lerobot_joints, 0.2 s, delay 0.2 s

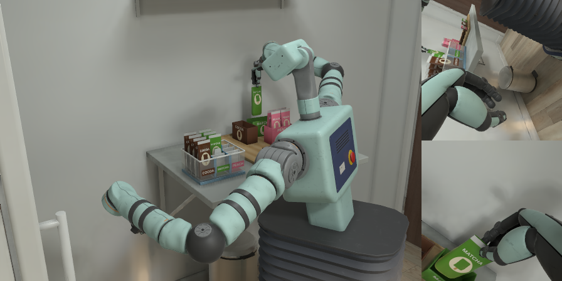R joints 109 105 -83 82 105 -84 63, 528 -587 263, 6 -4 -100, 81 -58 7, 0, tips 12 34 104, 20 45 106, 5 46 105. L joints 13 73 4 100 145 -97 -69, 433 375 21, 32 -16 -93, 23 97 -8, 13, tips 12 -27 104, 21 -53 105, 5 -52 105. Torso joints 183. Base. Camera -340 1252 701, 49 -80 -33, -86 -51 -2
{"right_j1.pos": 108.7, "right_j2.pos": 104.8, "right_j3.pos": -83.4, "right_j4.pos": 81.8, "right_j5.pos": 105.2, "right_j6.pos": -84.1, "right_j7.pos": 63.0, "right_grip.pos": 0, "right_thumb_x.pos": 12.4, "right_thumb_y.pos": 33.8, "right_thumb_z.pos": 104.2, "right_index_x.pos": 20.3, "right_index_y.pos": 44.8, "right_index_z.pos": 105.5, "right_middle_x.pos": 5.4, "right_middle_y.pos": 45.8, "right_middle_z.pos": 105.1, "left_j1.pos": 13.1, "left_j2.pos": 72.8, "left_j3.pos": 4.4, "left_j4.pos": 99.8, "left_j5.pos": 145.4, "left_j6.pos": -96.6, "left_j7.pos": -69.3, "left_grip.pos": 17, "left_thumb_x.pos": 12.2, "left_thumb_y.pos": -26.6, "left_thumb_z.pos": 104.0, "left_index_x.pos": 20.5, "left_index_y.pos": -52.5, "left_index_z.pos": 104.9, "left_middle_x.pos": 5.3, "left_middle_y.pos": -52.5, "left_middle_z.pos": 104.8, "t1.pos": 182.7, "forward.pos": 0.0, "left.pos": 0.0, "turn_left.pos": 0.0}

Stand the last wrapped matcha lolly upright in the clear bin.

{"right_j1.pos": 125.0, "right_j2.pos": 101.6, "right_j3.pos": -86.3, "right_j4.pos": 84.7, "right_j5.pos": 111.7, "right_j6.pos": -102.2, "right_j7.pos": 73.6, "right_grip.pos": 0, "right_thumb_x.pos": 14.7, "right_thumb_y.pos": 49.1, "right_thumb_z.pos": 97.9, "right_index_x.pos": 18.3, "right_index_y.pos": 37.1, "right_index_z.pos": 102.6, "right_middle_x.pos": 4.3, "right_middle_y.pos": 39.7, "right_middle_z.pos": 101.5, "left_j1.pos": 13.1, "left_j2.pos": 72.8, "left_j3.pos": 4.4, "left_j4.pos": 99.8, "left_j5.pos": 145.4, "left_j6.pos": -96.6, "left_j7.pos": -69.3, "left_grip.pos": 17, "left_thumb_x.pos": 12.2, "left_thumb_y.pos": -26.5, "left_thumb_z.pos": 104.0, "left_index_x.pos": 20.5, "left_index_y.pos": -52.6, "left_index_z.pos": 104.9, "left_middle_x.pos": 5.3, "left_middle_y.pos": -52.7, "left_middle_z.pos": 104.9, "t1.pos": 182.8, "forward.pos": 0.0, "left.pos": 0.2, "turn_left.pos": 0.0}
